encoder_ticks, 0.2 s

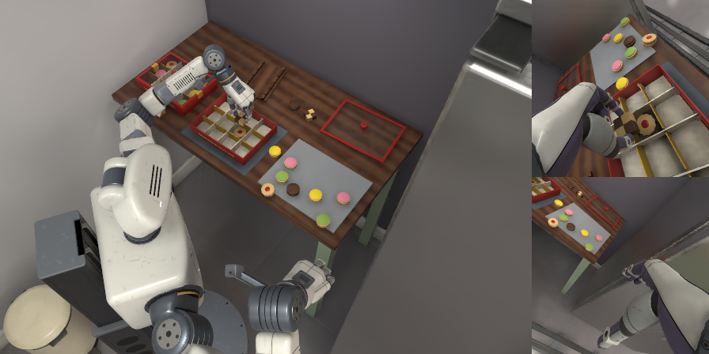R joints 113 75 -56 132 -64 93 -148, 320 -230 336, 0 0 -100, 82 57 0, 96, tips 15 -12 123, 21 106 124, 4 106 125, -13 107 122, -28 104 102. L joints -8 64 32 101 98 -94 -52, 405 478 86, 1 0 -100, -55 83 0, 19, tips 15 -23 124, 15 -70 125, 6 -44 66, -10 -42 59, -22 -41 54. Torso joints 640. Base. Camera 167 -507 1238, 17 52 -83, 94 -33 -1
3334,2901,1414,3550,1325,3104,367,96,15,-12,123,21,106,124,4,106,125,-13,107,122,-28,104,102,1959,2779,2409,3194,3164,982,1457,19,15,-23,124,15,-70,125,6,-44,66,-10,-42,59,-22,-41,54,640,0,0,2048

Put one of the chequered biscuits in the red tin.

3332,2903,1413,3552,1323,3102,365,96,15,-12,123,21,106,124,4,106,125,-13,107,122,-28,104,102,1885,2736,2523,3181,3157,912,1390,4,15,-28,123,15,-65,125,6,-45,66,-11,-42,59,-21,-40,54,642,0,0,2048
